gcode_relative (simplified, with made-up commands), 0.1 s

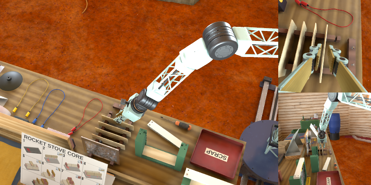R 993 460 102, 50 0 -86, -1 -100 0, 20. Base. Camera 539 1312 1822, 20 -51 -84, -93 -36 0

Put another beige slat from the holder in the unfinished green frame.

G91 G1 X0.6 Y0.1 Z-10.3
